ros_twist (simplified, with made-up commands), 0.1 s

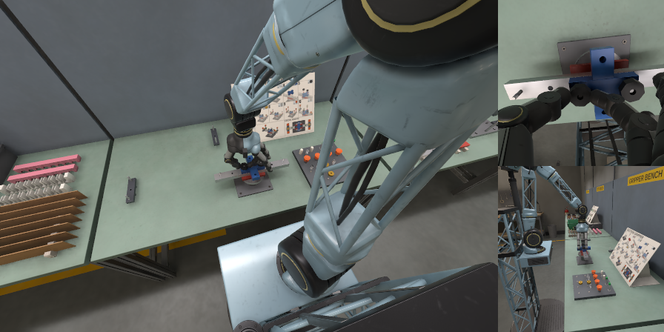R 448 68 147, 1 0 -100, -19 -98 0, 23, tips 0 -25 175, 30 100 174, 0 21 177, -30 98 176. Base. Head -17 54. Camera 10 182 756, 56 -17 -81, -29 -96 0

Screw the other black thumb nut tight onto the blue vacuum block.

twist: {linear: {x: 0.000, y: 0.000, z: 0.000}, angular: {x: -0.01, y: -0.01, z: -0.39}}
gripper: {position: 0.008}
thumb: {thumb_x: 0.000, thumb_y: 0.000, thumb_z: 0.000}
index: {index_x: 0.000, index_y: 0.000, index_z: 0.000}
middle: {middle_x: 0.000, middle_y: 0.000, middle_z: 0.000}
ring: {ring_x: 0.000, ring_y: -0.012, ring_z: 0.000}
cmd_vel: {linear: {x: 0.000, y: 0.000}, angular: {z: 0.00}}
head: {pan: 0.00, tilt: 0.00}
